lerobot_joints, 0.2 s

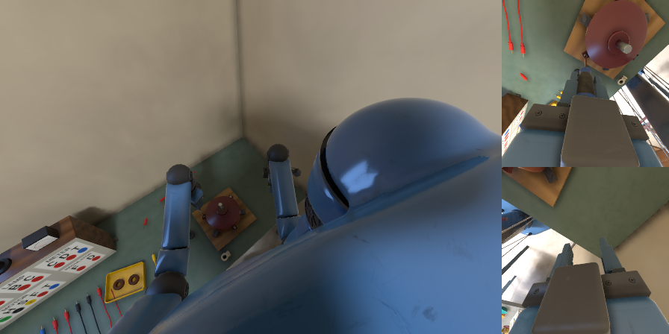R joints 31 -4 117 0 -112 -80, 351 -379 200, 0 0 -100, 75 -66 0, 52. L joints -35 22 84 0 -106 -33, 479 -65 211, 0 0 -100, -93 -37 0, 30. Torso joints 817. Base. Camera 86 -45 951, 44 -35 -83, -62 -78 0
{"right_j1.pos": 31.2, "right_j2.pos": -4.5, "right_j3.pos": 116.9, "right_j4.pos": 0.1, "right_j5.pos": -112.3, "right_j6.pos": -80.2, "right_grip.pos": 56, "left_j1.pos": -35.1, "left_j2.pos": 22.3, "left_j3.pos": 84.3, "left_j4.pos": 0.0, "left_j5.pos": -106.3, "left_j6.pos": -33.3, "left_grip.pos": 32, "t1.pos": 816.8, "forward.pos": 0.0, "left.pos": 0.0, "turn_left.pos": 0.0}

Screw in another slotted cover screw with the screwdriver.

{"right_j1.pos": 31.2, "right_j2.pos": -4.5, "right_j3.pos": 117.0, "right_j4.pos": 0.1, "right_j5.pos": -112.3, "right_j6.pos": -80.2, "right_grip.pos": 56, "left_j1.pos": -35.1, "left_j2.pos": 22.5, "left_j3.pos": 85.1, "left_j4.pos": -0.1, "left_j5.pos": -107.3, "left_j6.pos": -22.2, "left_grip.pos": 22, "t1.pos": 817.0, "forward.pos": 0.2, "left.pos": -0.2, "turn_left.pos": 0.0}
